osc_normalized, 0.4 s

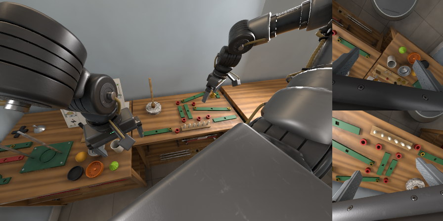R 371 -493 280, 3 8 -100, -23 97 7, 110. L 317 -9 352, 0 0 -100, 0 100 0, 110. Camera 115 -42 692, 54 -35 -76, -54 -84 0

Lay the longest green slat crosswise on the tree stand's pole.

[-0.022, -0.230, -0.012, 0.091, -0.110, 0.355, -1.00, 0.000, 0.000, 0.000, 0.000, 0.000, 0.000, -1.00]
